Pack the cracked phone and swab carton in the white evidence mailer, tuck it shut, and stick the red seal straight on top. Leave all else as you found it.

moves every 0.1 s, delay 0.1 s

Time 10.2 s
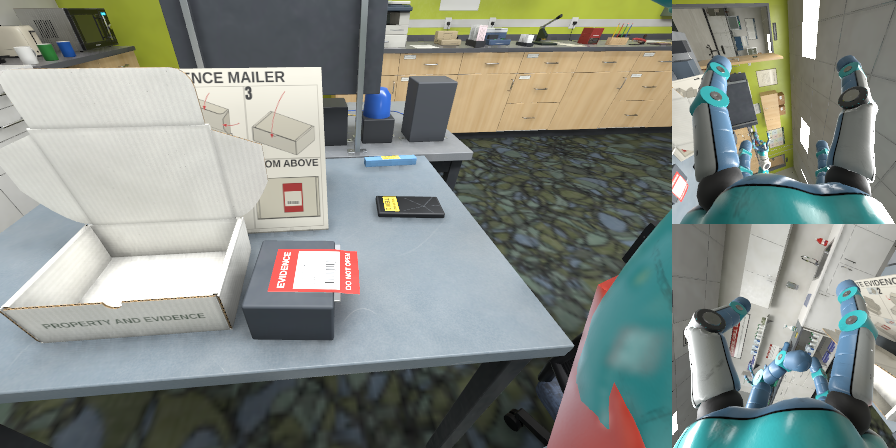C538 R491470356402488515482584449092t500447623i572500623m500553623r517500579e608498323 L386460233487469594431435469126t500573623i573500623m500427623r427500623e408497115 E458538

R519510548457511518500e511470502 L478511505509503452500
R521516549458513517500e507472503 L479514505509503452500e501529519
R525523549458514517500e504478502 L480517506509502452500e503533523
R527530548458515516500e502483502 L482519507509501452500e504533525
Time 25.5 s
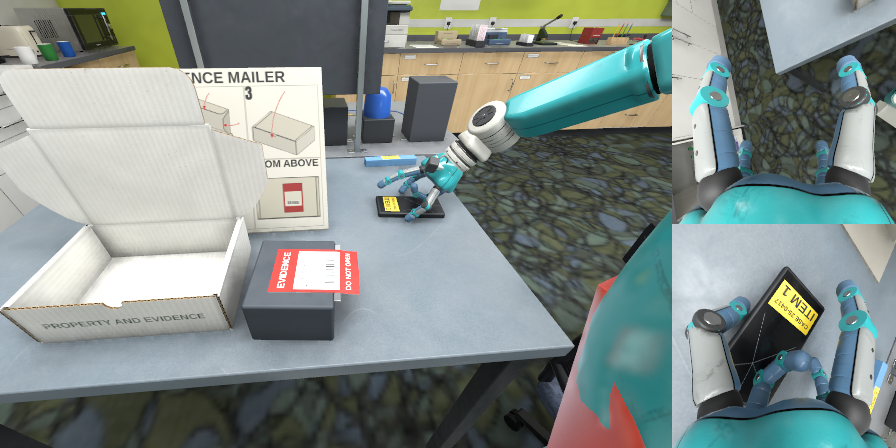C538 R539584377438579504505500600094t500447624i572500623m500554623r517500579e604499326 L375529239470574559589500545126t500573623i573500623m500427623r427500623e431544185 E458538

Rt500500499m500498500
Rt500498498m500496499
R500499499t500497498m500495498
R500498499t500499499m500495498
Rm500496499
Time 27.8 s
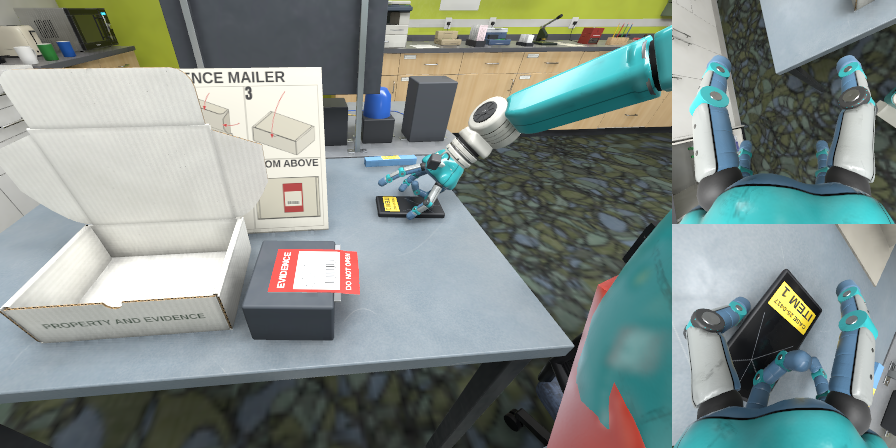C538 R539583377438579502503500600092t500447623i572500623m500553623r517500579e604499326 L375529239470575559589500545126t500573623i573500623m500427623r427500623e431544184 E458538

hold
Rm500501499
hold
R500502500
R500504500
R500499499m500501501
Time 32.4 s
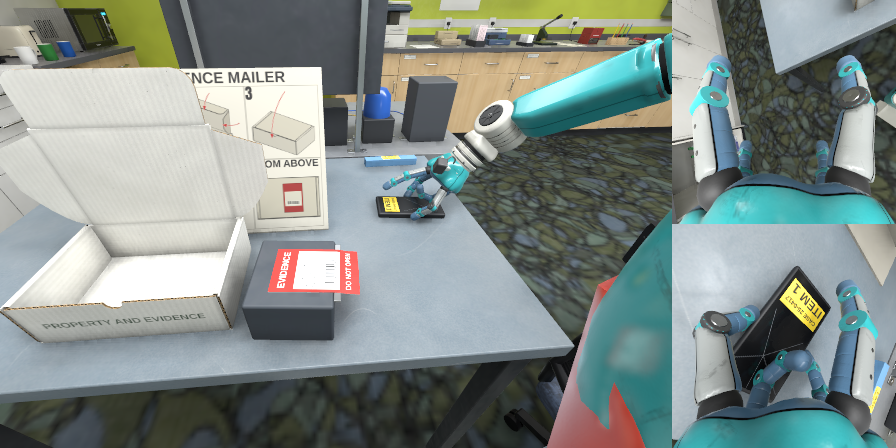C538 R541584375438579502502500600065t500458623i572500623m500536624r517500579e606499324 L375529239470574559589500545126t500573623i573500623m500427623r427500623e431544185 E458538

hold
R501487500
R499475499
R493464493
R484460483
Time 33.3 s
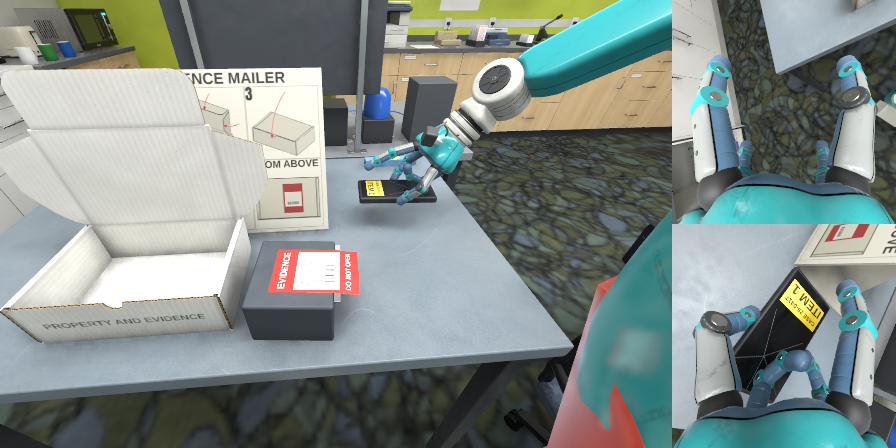C538 R530566363438579501501500600065t500458623i572500623m500536624r517500579e610482327 L375529239470574559589500545126t500573623i573500623m500427623r427500623e431544184 E458538

R457483456
R459484458499499501500
R458484456499499501500
R457484455499499500500
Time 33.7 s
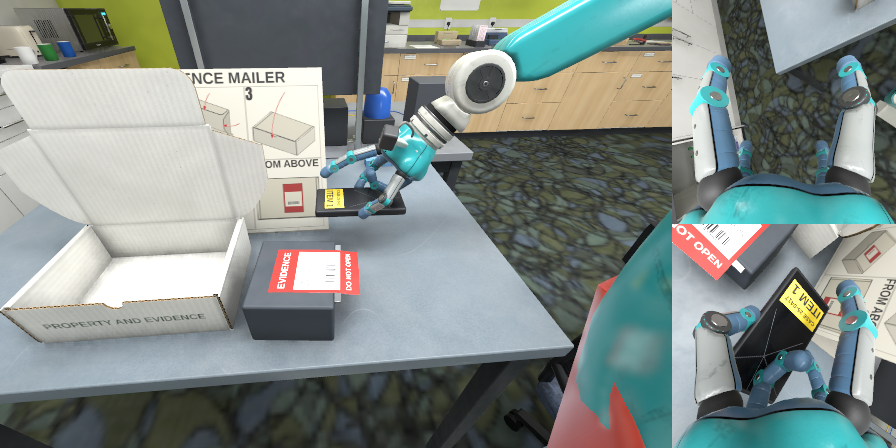C538 R509559341438579499498500600065t500458623i572500623m500536624r517500579e604478332 L375529239470575559589500545126t500573623i573500623m500427623r427500623e431544184 E458538

R454483457500499500500
R450485460
R444489466500499501500
R440494475
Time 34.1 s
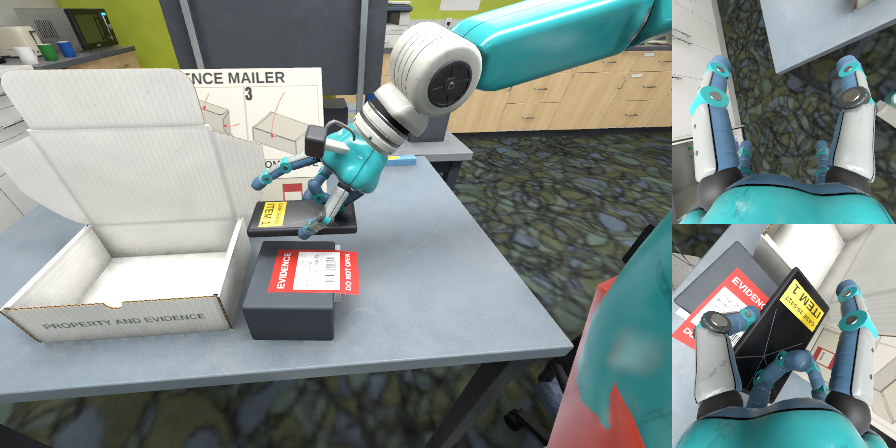C538 R488553323438579498496500600065t500458623i572500623m500536624r517500579e593492335 L375529239470574559589500545126t500573623i573500623m500427623r427500623e431544184 E458538

R437498484500498500500e437528507
R436502491e434520504
R435504495500498500500e434515499
R434504496e435512493
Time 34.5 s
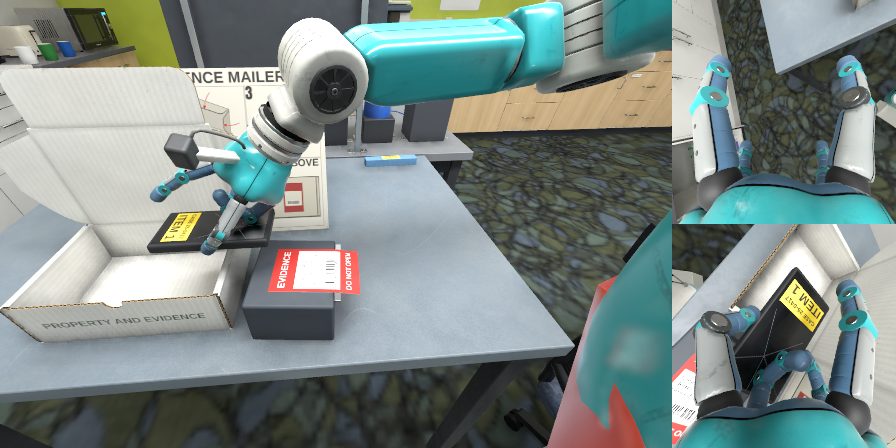C538 R461553317438579496494500600065t500458623i572500623m500536624r517500579e567505337 L375528239470575559589500545126t500573623i573500623m500427623r427500623e431544184 E458538

R436504497500499500500e438506490
R440504497500499500500e442502487
R451503498500499501500e453500487
R467501498500499501500
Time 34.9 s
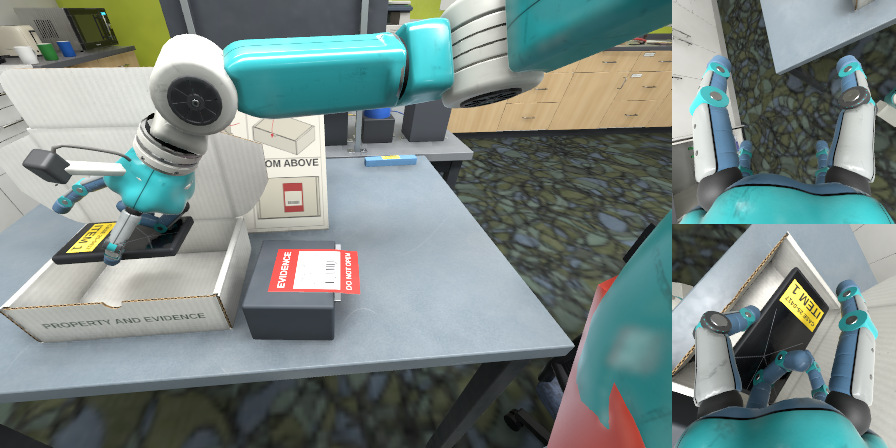C538 R434556316439579495492500600065t500458623i572500623m500536624r517500579e540508333 L375528239470575559589500545126t500573623i573500623m500427623r427500623e431544185 E458538

R483500500
R494498500
hold
hold
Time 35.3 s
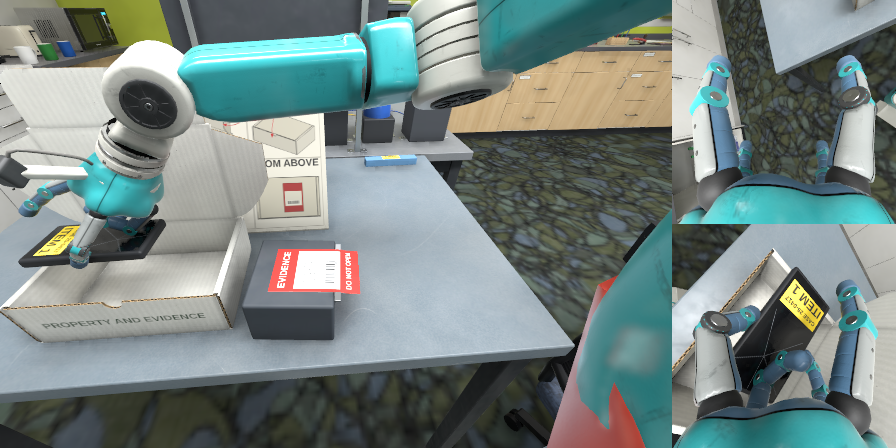C538 R426556316438579495491500600065t500458623i572500623m500536624r517500579e530508330 L375528239470575559589500545126t500573623i573500623m500427623r427500623e431544185 E458538

hold
hold
R503508505
R505520509
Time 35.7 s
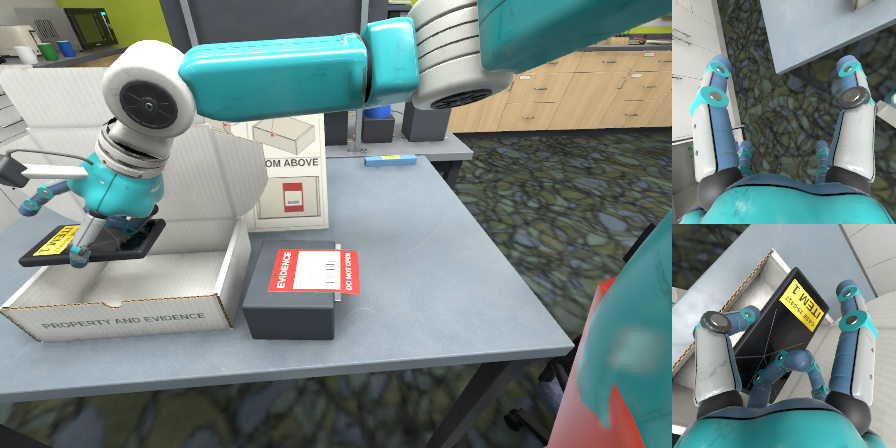C538 R426557316438578495491500600065t500458623i572500623m500536624r517500579e531508330 L375528239470574559589500545126t500573623i573500623m500427623r427500623e431544185 E458538

R504532507
R502538502
R501539499
R501534499e495511488
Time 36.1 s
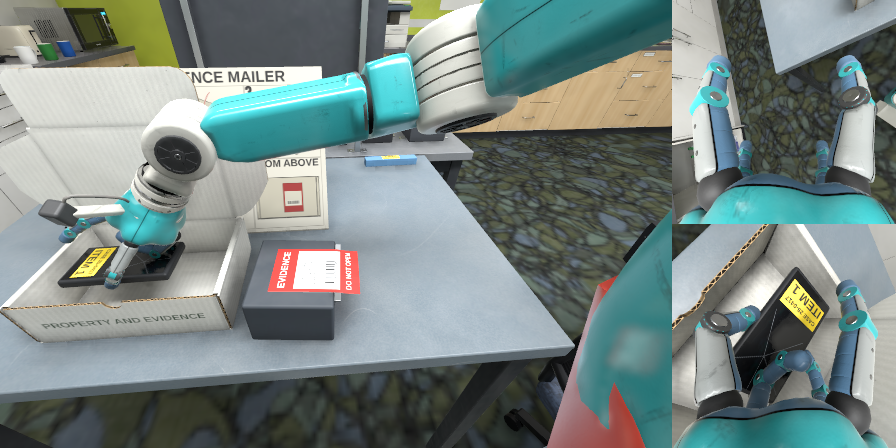C538 R428569319438579494491500600065t500458623i572500623m500536624r517500579e531513326 L375528239470575559589500545126t500573623i573500623m500427623r427500623e431544185 E458538

R501523499
R501515500
R501510499
R501508499
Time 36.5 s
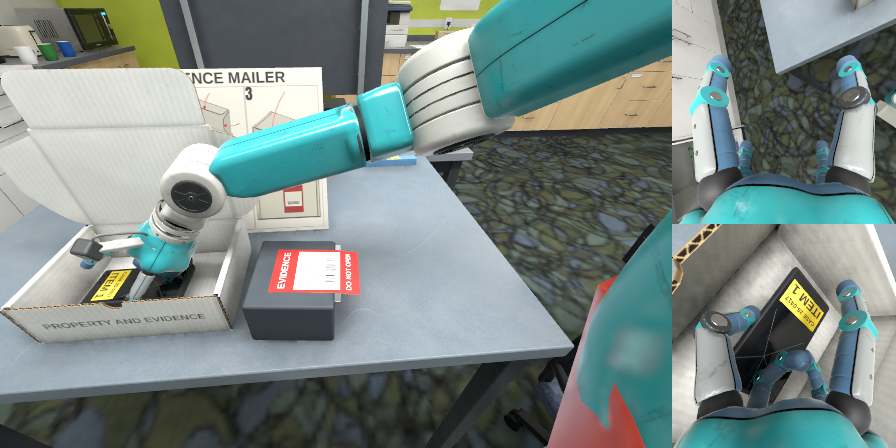C538 R428582319438578495492500600065t500458623i572500623m500536624r517500579e529517322 L375529239470575559589500545126t500573623i573500623m500427623r427500623e431544184 E458538

R501504499
R501502500
hold
Rt500503500m500496499
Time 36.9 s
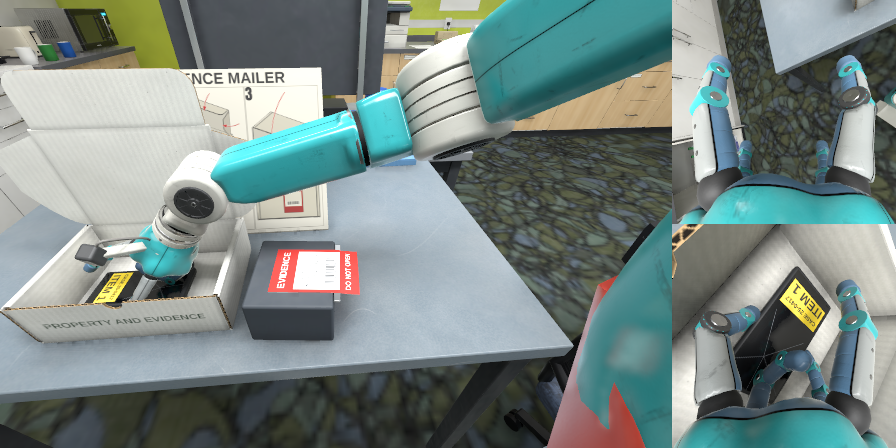C538 R427583319438578495492500600065t500458623i572500623m500536624r517500579e529518322 L375529239470574559589500545126t500573623i573500623m500427623r427500623e431544185 E458538

Rt500490500m500508500
Rt500479499m500521500
Rt500472496m500521500
Rt500490499m500521499
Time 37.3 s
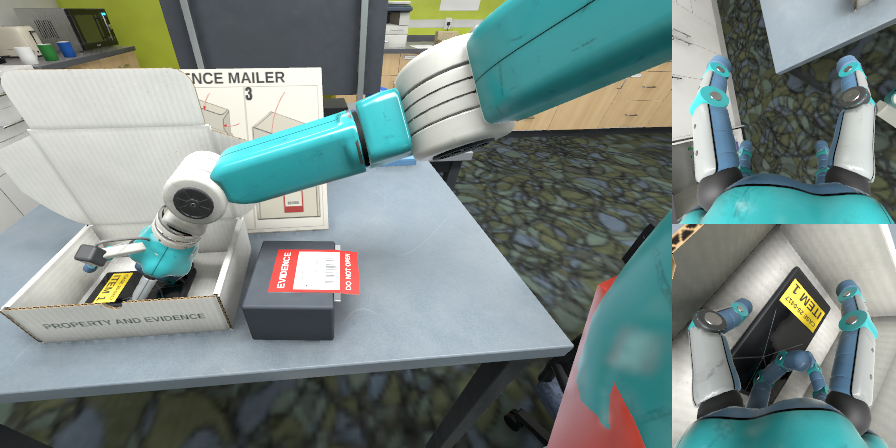C538 R427583319438578495491500600085t500444623i572500623m500543624r517500579e529518321 L375529239470574559589500545126t500573623i573500623m500427623r427500623e431544185 E458538

R502502500t500505500m500521497
Rt500512502m500521496
Rm500515497
Rt500505501m500501500
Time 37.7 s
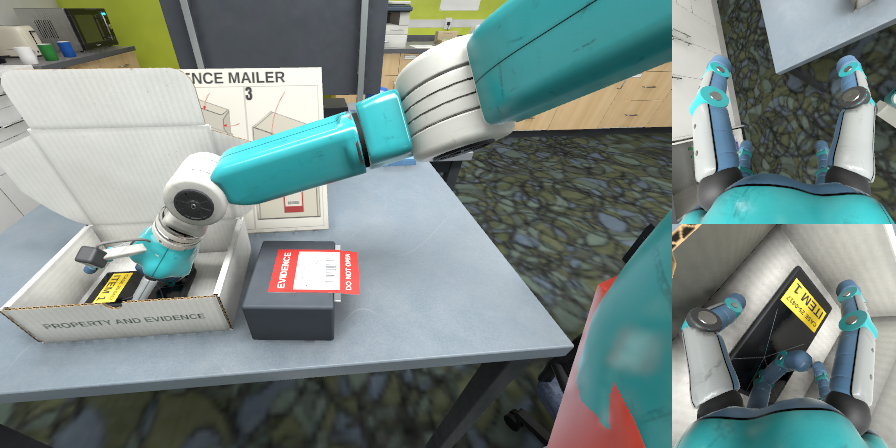C538 R427584318438578495492500600111t500443623i572500623m500567622r518500579e529518321 L375529239470574559589500545126t500573623i573500623m500427623r427500623e431544184 E458538

Rt500508501m500488503
Rt500511500m500485503r499500500
Rt500512500m500485502
Rt500508499m500480502
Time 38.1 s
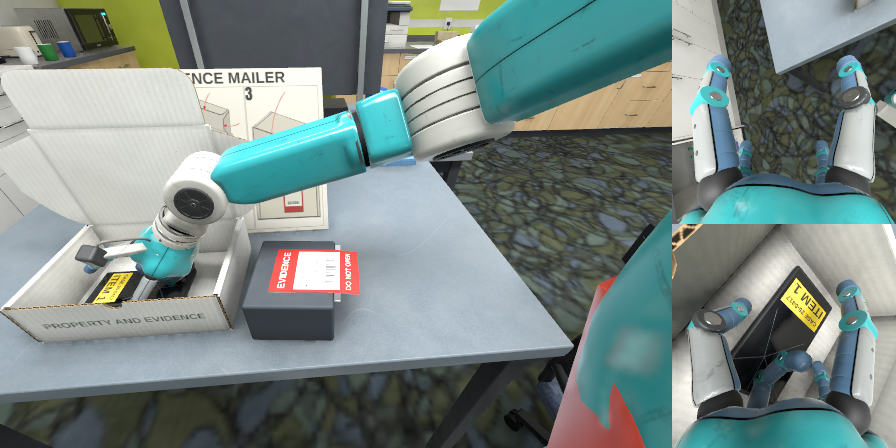C538 R427584319438578495492500600098t500450623i572500623m500561623r517500579e529518321 L375529239470574559589500545126t500573623i573500623m500427623r427500623e431544185 E458538

Rt500500499m500479501
R501499499500500499500t500491500m500479500
R501490498t500483499m500480499
R501479499t500492500m500488499
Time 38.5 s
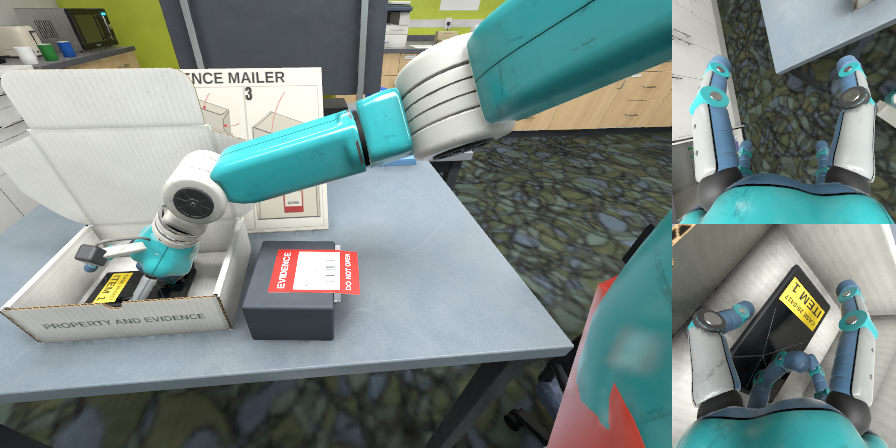C538 R428583319438579495492499600080t500449623i572500623m500543624r517500579e529518321 L375529239470574559589500545126t500573623i573500623m500427623r427500623e431544184 E458538

R500480500t500500501m500506500
Rt500505501m500514500
Rm500515500
R500498500m500510500
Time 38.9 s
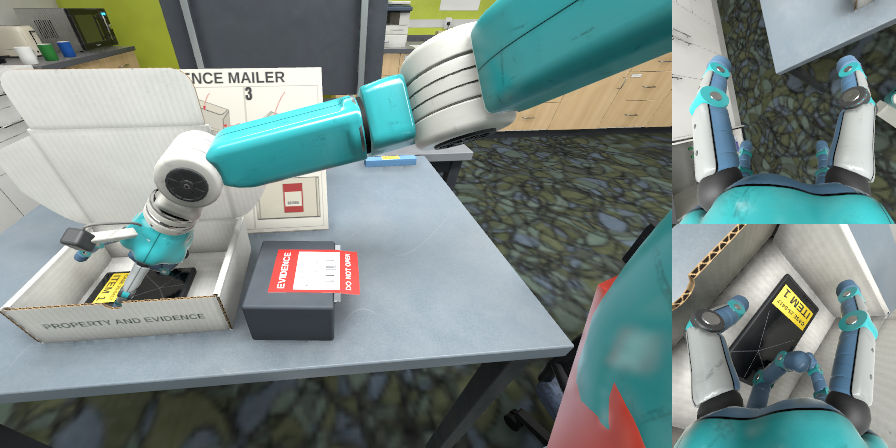C538 R428578319438579495492500600084t500445623i572500623m500542624r517500579e530516324 L375529239470574559589500545126t500573623i573500623m500427623r427500623e431544184 E458538

R500484499t500501500m500506500
R501465499
R506453499
R514450499500501500500
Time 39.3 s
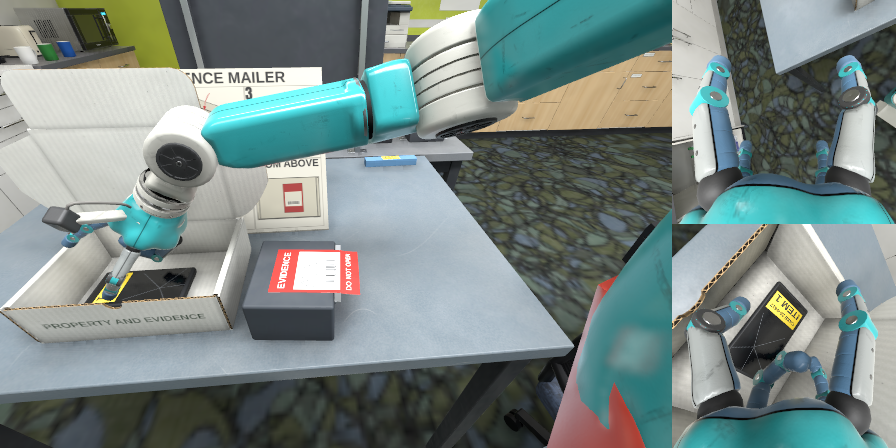C538 R428568318438579495492500600092t500447623i572500623m500552624r517500579e531514326 L375529239470575559589500545126t500573623i573500623m500427623r427500623e431544184 E458538

R529451498500502499500e527481522
R543454497500502499500e537480523
R551454496500502499500
R553455496499502499500
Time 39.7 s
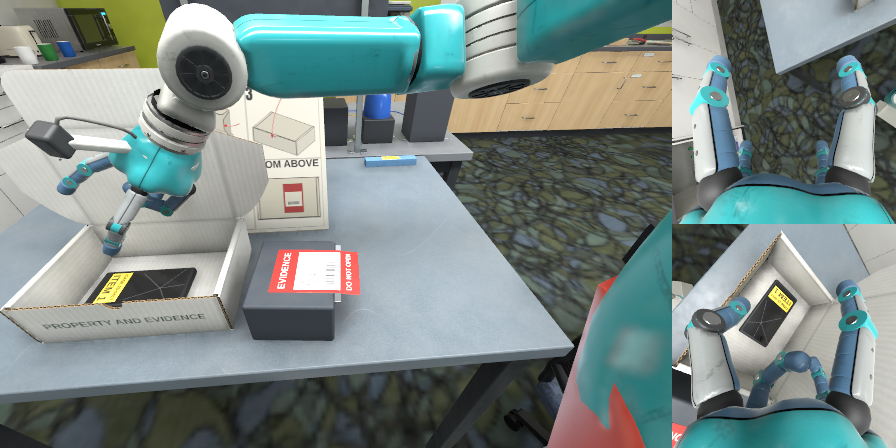C538 R442548318439579497494499600092t500447623i572500623m500553624r517500579e542506335 L375529239470574559589500545126t500573623i573500623m500427623r427500623e431544184 E458538

R553455499499502499500
R553456503500502498500
R553457509500502498500
R553458515499502499500e554458505
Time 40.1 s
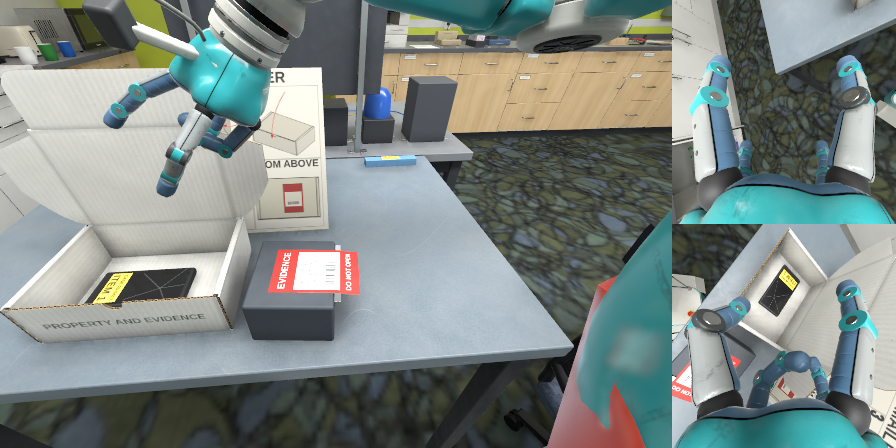C538 R465529318440580499497499600092t500447623i572500623m500553624r517500579e562496341 L375529239470575559589500545126t500573623i573500623m500427623r427500623e431544184 E458538

R552459520499502499500
R552459523500503498500
R551461524
R551461524500502499500
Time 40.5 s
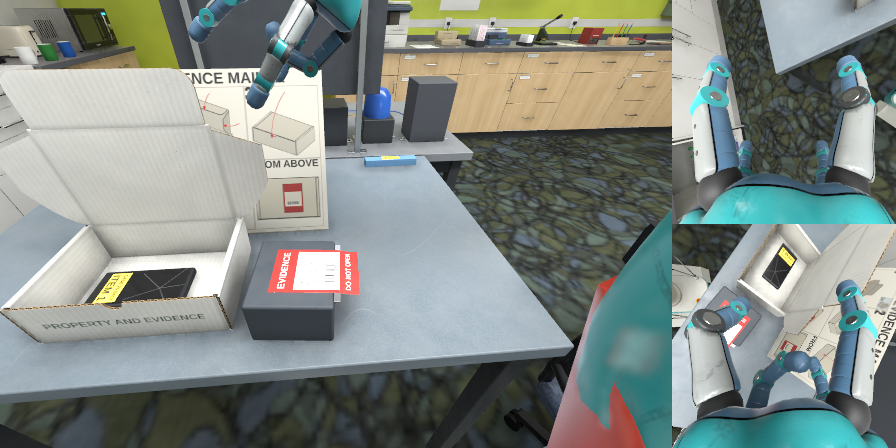C538 R487512327442581501501499600092t500447623i572500623m500553624r517500579e586477341 L375529239470574559589500545126t500573623i573500623m500427623r427500623e431544184 E458538

R550461524499502499500
R548462522499502499500
R538470517500502499500
R526479512
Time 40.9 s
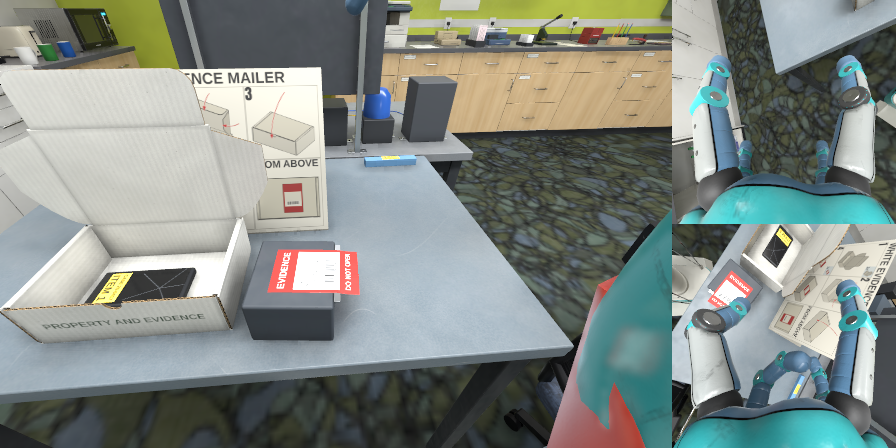C538 R508497337443582502504500600092t500447623i572500623m500553624r517500579e608452326 L375529239470574559589500545126t500573623i573500623m500427623r427500623e431544185 E458538

R514488507
R506495504
hold
hold
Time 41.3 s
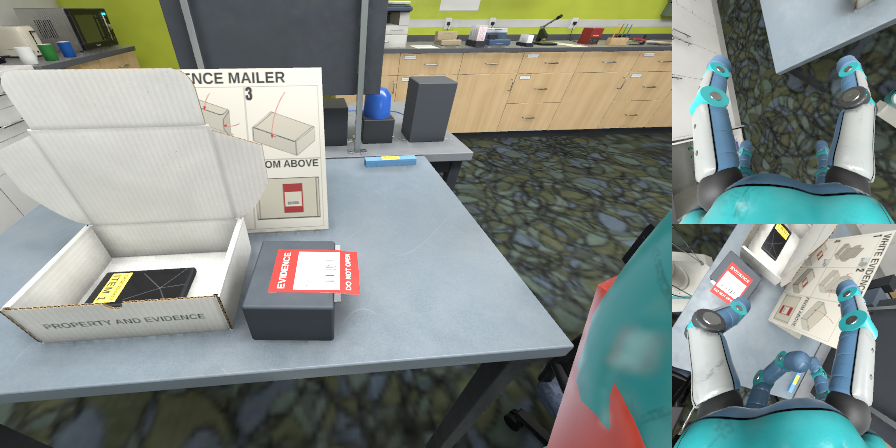C538 R513493340443582503505500600092t500447623i572500623m500553624r517500579e612439317 L375529239470574559589500545126t500573623i573500623m500427623r427500623e431544184 E458538

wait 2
B502500501
B511500507
B525500518
B538501529
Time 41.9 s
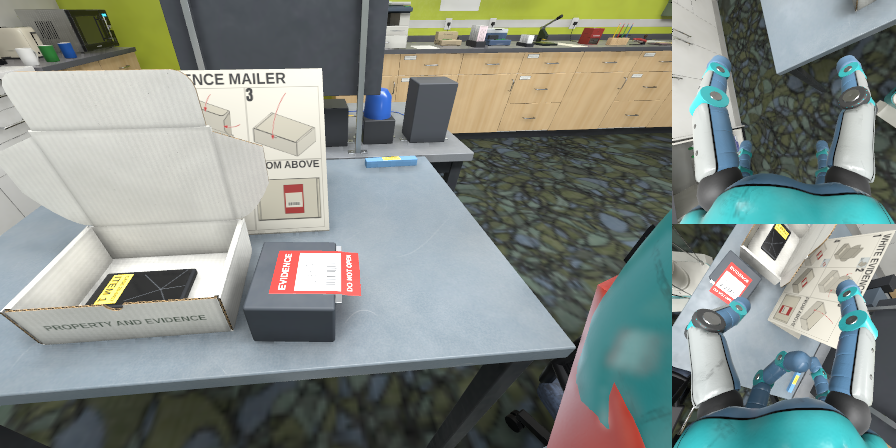C538 R513493340443582503505500600092t500447623i572500623m500553624r517500579e611440318 L375528239469574560589501545126t500573623i573500623m500427623r427500623e430544185 E458538

R494501504 L495502503 B549501537
B555501541
B557502543
B551503536
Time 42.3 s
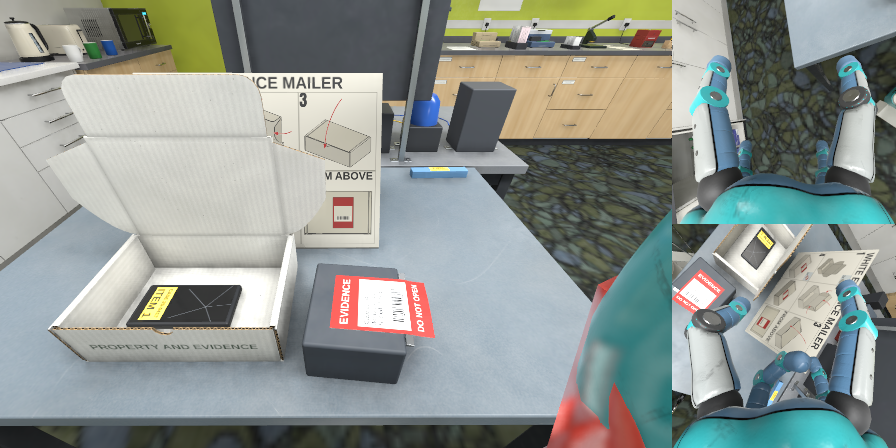C538 R513493340443582503505500600092t500447623i572500623m500553624r517500579e612440317 L375529239470574559589500545126t500573623i573500623m500427623r427500623e431544184 E458538

B541503527
B528504513
R504497497 L504497498 B513505498
L504496497
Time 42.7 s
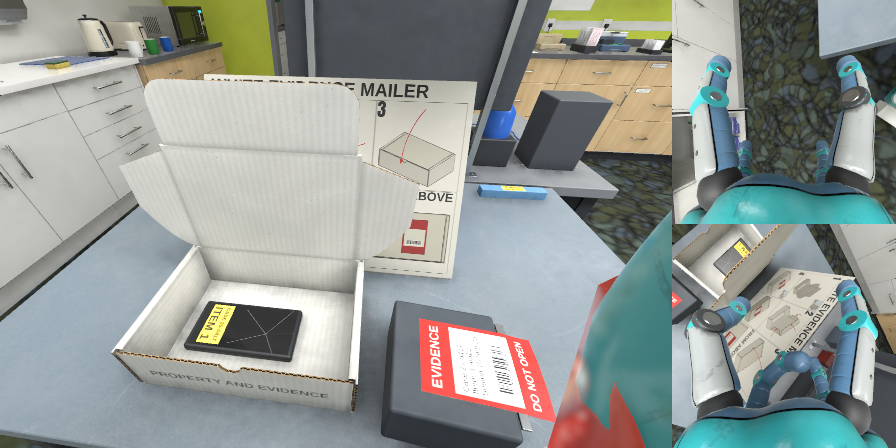C538 R513493340444583502505501600092t500447623i572500623m500553624r517500579e612440317 L375529239470575559589500545126t500573623i573500623m500427623r427500623e431544184 E458538

R504497496
hold
hold
hold
